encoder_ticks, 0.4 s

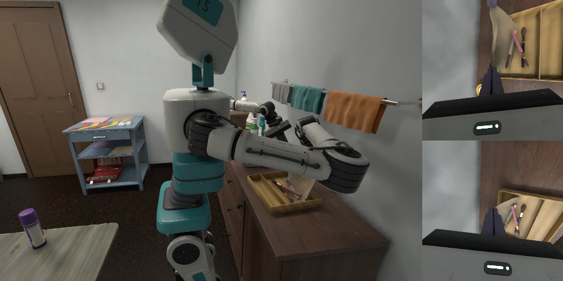R joints 80 32 -84 106 -119 74 -14, 535 -52 160, 42 21 -88, -91 5 -42, 2. L joints 76 52 -80 113 -111 66 -20, 524 145 162, 41 -29 -86, -91 -18 -37, 2. Torso joints 396. Base. Camera -10 -725 588, 14 93 -35, 99 -15 -2
2961,2410,1091,3250,699,2887,1884,2,2914,2635,1143,3333,781,2794,1818,2,396,0,0,2048

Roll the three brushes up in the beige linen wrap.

3004,2420,1110,3295,731,2931,1912,0,2951,2648,1170,3377,814,2843,1843,0,397,0,0,2048
